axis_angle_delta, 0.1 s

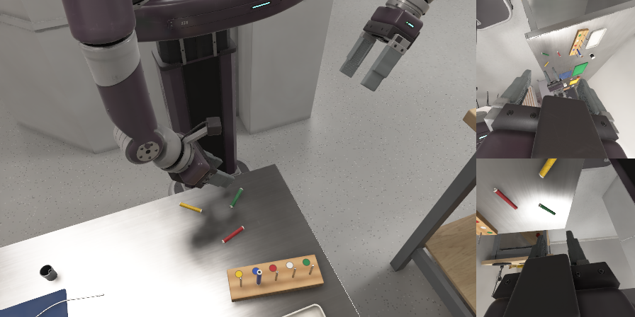R 364 -119 106, -5 60 -80, -99 -11 -1, 42. L 384 163 278, 18 -62 -76, 87 -26 42, 94. Camera 797 -262 712, -58 25 -78, 40 91 -1

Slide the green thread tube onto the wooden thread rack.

right position: 0.6 1.1 -1.9; rotation: -0.07 -0.02 1.00 9.0
left position: 0.0 0.0 0.0; rotation: -0.70 -0.35 -0.62 0.1
